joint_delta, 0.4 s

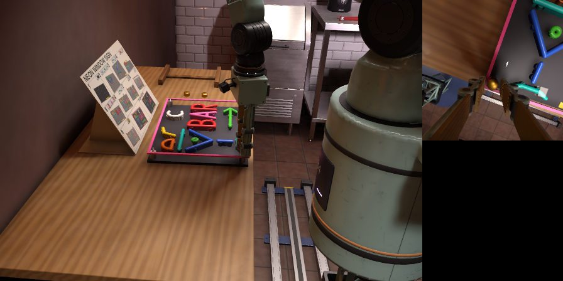R joints 50 57 145 0 -22 -64, 309 -336 69, 0 0 -100, 24 -97 0, 35. Torso joints 319. Base. Camera 330 779 694, 6 -87 -48, -100 -8 2

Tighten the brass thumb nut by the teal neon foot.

R500500500499500422500 B500500500
